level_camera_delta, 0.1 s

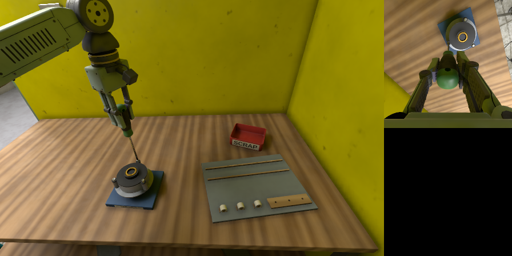R -206 263 433, 0 100 0, -53 0 -85, 31. Base. Camera 511, -3 58 81, 100 6 0

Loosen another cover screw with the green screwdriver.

R498503499500441499491 B500500500
